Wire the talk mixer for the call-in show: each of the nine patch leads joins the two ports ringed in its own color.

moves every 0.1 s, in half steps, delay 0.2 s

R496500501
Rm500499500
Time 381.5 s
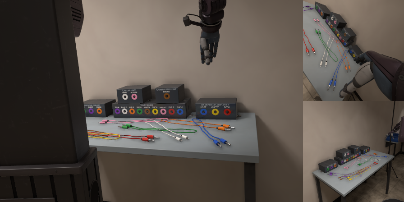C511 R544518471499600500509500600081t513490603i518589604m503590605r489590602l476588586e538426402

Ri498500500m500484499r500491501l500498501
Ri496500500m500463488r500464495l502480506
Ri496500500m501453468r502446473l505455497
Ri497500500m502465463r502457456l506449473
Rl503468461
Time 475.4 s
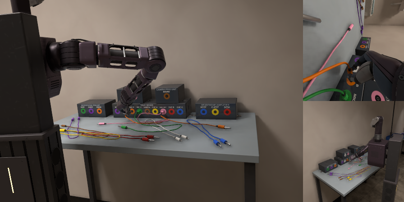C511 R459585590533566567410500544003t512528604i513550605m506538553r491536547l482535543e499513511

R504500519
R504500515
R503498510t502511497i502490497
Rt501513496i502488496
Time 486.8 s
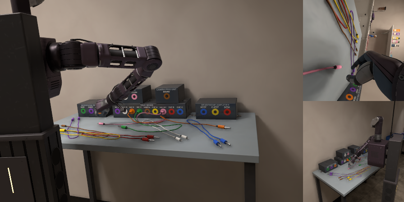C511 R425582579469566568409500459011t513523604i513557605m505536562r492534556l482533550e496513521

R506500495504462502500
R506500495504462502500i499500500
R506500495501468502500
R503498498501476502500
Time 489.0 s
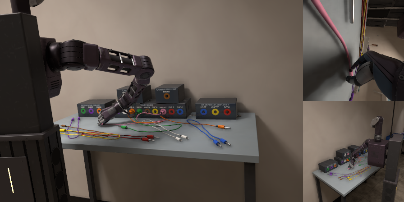C511 R425594578438563548439500421011t512522604i512557606m505536562r492534556l482533550e487522533

Rt500504500i501491499
Rt500504500i501492499
Rt500504500
Ri501492498
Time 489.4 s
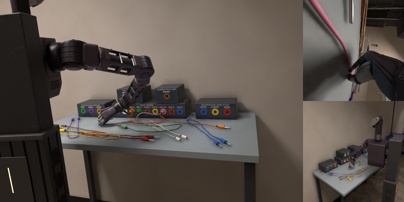C511 R425594578438563547439500421004t512528604i513553606m505536562r492534556l482533550e487522533

Rt501509497i502485495m500500499r500500498l501500498
Rt502516494i504478492m501500497
Rt502517493i504478491r500500497l501500498
Rt502517493i504477490m500500497l500500498
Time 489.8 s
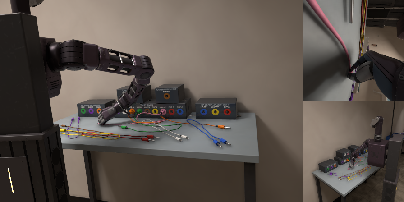C511 R425594578438563547439500421000t513531604i513550606m505536561r492534554l482533549e487522533

R500500503m500500497r500500498l500500498
R501492502i504478491r500500498l500500498
R501478502t501515494m500500497r500500498l500500498
R498464501t501513495i502482493r500500498
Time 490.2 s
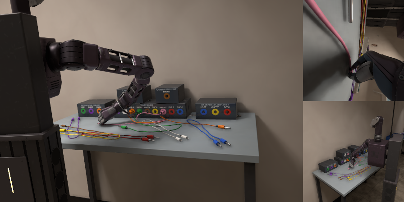C511 R425594578438563547439500421000t513531604i514549606m505536557r492533552l482533547e487522532

R496462498t501508497i502488496m500500497r500500498l500501498
R498470497t501506498i502491497m500501498r500501498
R499482498t501507498
Rt500509498m500501500l500501499
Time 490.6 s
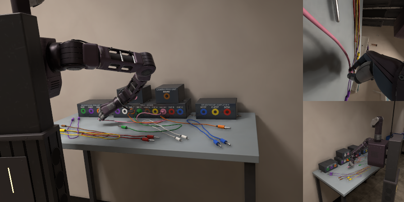C511 R425587578439563548439500421001t513529604i513549606m505537554r492534549l482534545e489518531

Rt501510497i501490497r500501499
hold
hold
Rt501508498i501491497r499501499
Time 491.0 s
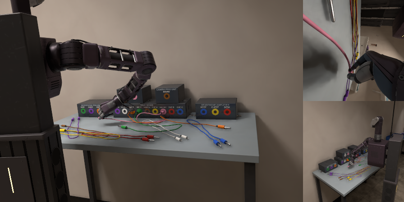C511 R425586579439563548439500421002t513529604i513549606m505538554r492535548l482535544e490517531

R499500498500502500500t500507498r499501500
R502498499500508500500i501492497
R504494499500516500500i501493498m500500501r500500501l500499501
R507492500500526500500t501507498
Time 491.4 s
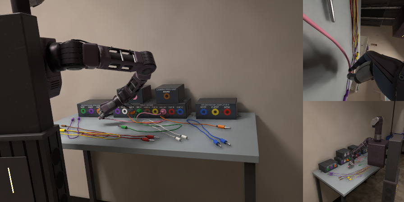C511 R425586579440563550436500423002t513529604i513549606m505538554r491536548l482535544e490517530

R507490500500532500500t501508498i501492498
R510488500500536500500
R510488500500538500500t500507498
R513488500500538500500t500505498i501492497
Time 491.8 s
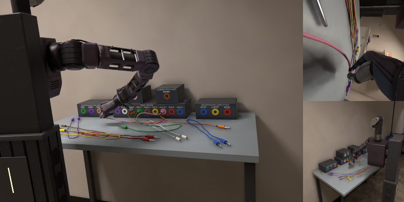C511 R428584579453563562420500440002t513529604i513549606m506538555r491535549l481534544e494516524

R514486502500538500500t500504499i501493498m500499501r500500501
R517484502500538500500i501494498m500499502l501500501
R521482504500538500500t501508498i501493498
R526478505500538500500
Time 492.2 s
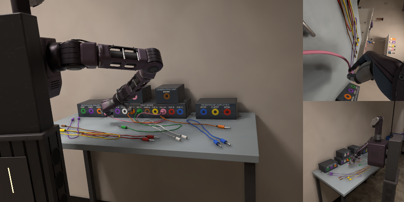C511 R431582580469563571408500461002t513528605i513549606m506537556r491535549l482534545e498514516

R532476506500538500500m500501499
R533474508500536500500
R536470508500536500500
R537468510500538500500t500507498i501493498
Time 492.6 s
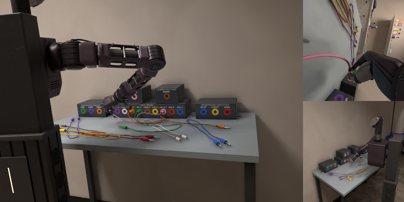C511 R439577582489563577401500486002t513528605i513549606m506537556r491535550l482534545e500511510

R541468512499538498500i501494498m500499501
R544466512499538498500
R547464512500538500500t501506498
R550464513500538500500e506488471
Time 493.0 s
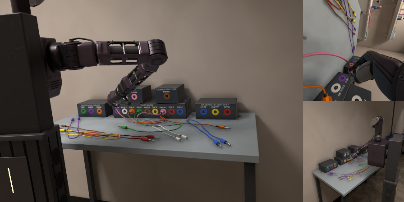C511 R449570584513564576401500516002t513529604i513549606m506537556r491535550l482534545e502505505

R551464514500536500500t500507498i501492498e506498468
R551464514500534500500t500509497i501491497m500501499e504502472
R545474516502528499500i502490497m500501498r500500499l500500499e501504482
R533492518500520497500
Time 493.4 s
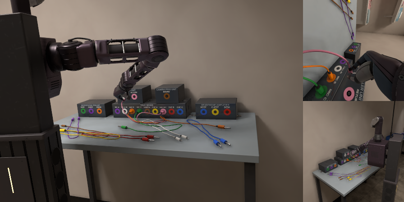C511 R459564587529564571408500538001t513529604i513549606m506537556r491535550l482534545e503503500

R520508517499512498500r500500498
R508512514500506500500i501491497m500500499l500501499
R502512506
hold
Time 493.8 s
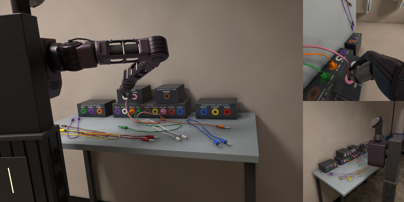C511 R465564590537564568412500547002t513529604i514549606m506538554r492535548l482534544e502504501

hold
hold
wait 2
R498500501496496501500
R501498502494492502500
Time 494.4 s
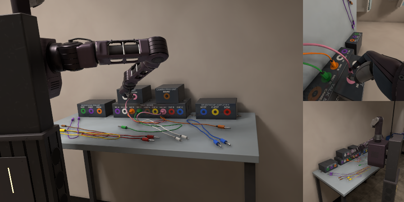C511 R465565590537564568412500548002t513529604i513549606m506538554r492535548l482535544e502504501

R500496503492492503500
R498496501492492503500e500494503
hold
hold
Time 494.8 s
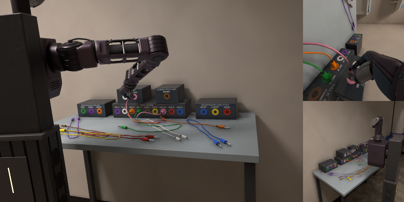C511 R465564590532567566410501543002t513529604i513549606m506538554r492535548l482535544e502502502

hold
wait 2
R500498503
R502500506
R503500510
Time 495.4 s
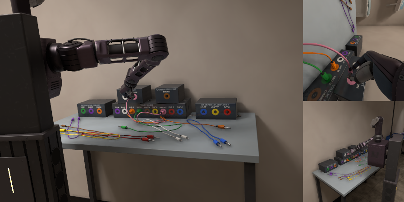C511 R466564591531568566409501542002t513529604i513549606m506538554r492535548l482535544e502502502

R503500510497500500500
R503498510
R500500507500500500500e501504502
R500500503e502508496
